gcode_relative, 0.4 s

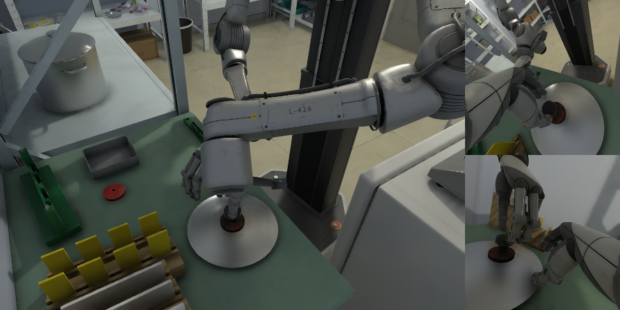R 558 160 887, 48 34 -81, 87 -7 48, 60, tips 12 13 134, 25 90 136, 6 89 135, -11 90 131. L 553 247 929, 1 0 -100, 58 81 1, 46, tips 13 -20 134, 25 -82 136, 6 -82 135, -11 -43 71. Base. Camera 841 613 1476, -46 -59 -66, -78 62 0

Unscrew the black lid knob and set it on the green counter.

T1 G91 G1 X-0.1 Y-0.4 Z0.1 A0.0 B0.0 C0.0 S68.4
T2 G91 G1 X-1.5 Y0.6 Z-4.6 A-0.1 B0.1 C-46.4 S46.6
